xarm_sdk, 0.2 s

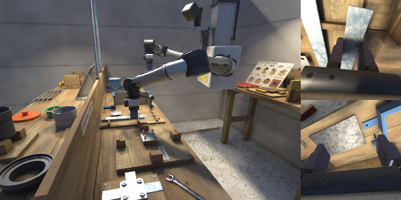R 483 -85 263, 0 0 -100, 0 100 0, 94. L 561 386 56, 0 0 -100, -14 99 0, 30. Base. Camera 462 1196 394, 1 -96 -29, -100 -1 0
right.set_servo_cartesian([483.4, -84.9, 263.5, -180.0, 0.0, 180.0])
right.set_gripper_position(850)
left.set_servo_cartesian([561.1, 385.6, 55.6, -179.9, -0.1, -171.7])
left.set_gripper_position(268)
base.move(0.0, 0.0, 0.0)

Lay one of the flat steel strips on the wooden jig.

right.set_servo_cartesian([483.3, -84.1, 263.4, -180.0, 0.0, 180.0])
left.set_servo_cartesian([544.9, 429.5, 78.3, -179.9, -0.1, -186.1])
left.set_gripper_position(1)
base.move(-0.1, 0.3, 0.0)
